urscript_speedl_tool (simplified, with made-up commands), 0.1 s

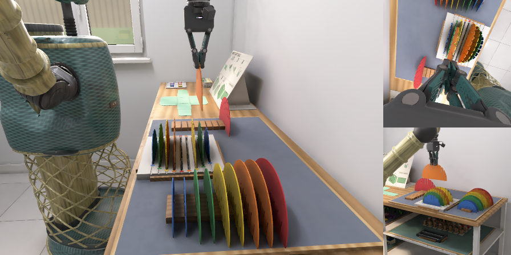R 21 77 700, 1 100 -2, -100 1 -6, 2. Camera 364, 0 38 93, 100 1 0

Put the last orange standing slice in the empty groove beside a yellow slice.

speedl(in_tool([0.207, 0.115, 0.115, 0.00, 0.00, 0.00]), a=5)
rq_move(255)
